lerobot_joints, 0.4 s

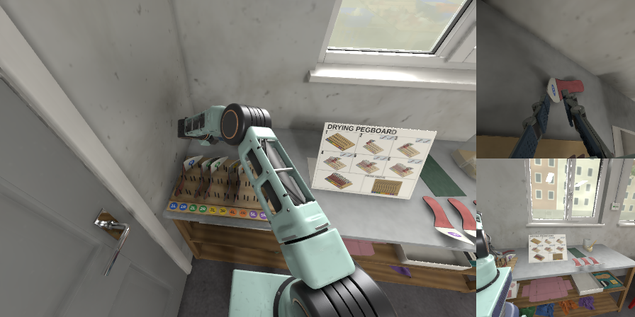R joints -25 73 26 61 -88 65 -131, 706 270 105, 61 -43 -66, 31 -64 70, 27. Torso joints 409. Base. Head 6 49. Camera -3 143 763, 66 7 -75, 10 -99 0
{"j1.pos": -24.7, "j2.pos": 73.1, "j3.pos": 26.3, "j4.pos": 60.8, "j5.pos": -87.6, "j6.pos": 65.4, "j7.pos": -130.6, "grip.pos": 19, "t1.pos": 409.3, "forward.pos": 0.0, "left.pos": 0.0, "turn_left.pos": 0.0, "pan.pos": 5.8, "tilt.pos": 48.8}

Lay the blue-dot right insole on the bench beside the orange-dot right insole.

{"j1.pos": -24.4, "j2.pos": 77.2, "j3.pos": 24.5, "j4.pos": 57.6, "j5.pos": -89.0, "j6.pos": 62.2, "j7.pos": -130.6, "grip.pos": 18, "t1.pos": 409.3, "forward.pos": 0.0, "left.pos": 0.0, "turn_left.pos": 0.0, "pan.pos": 5.6, "tilt.pos": 48.7}
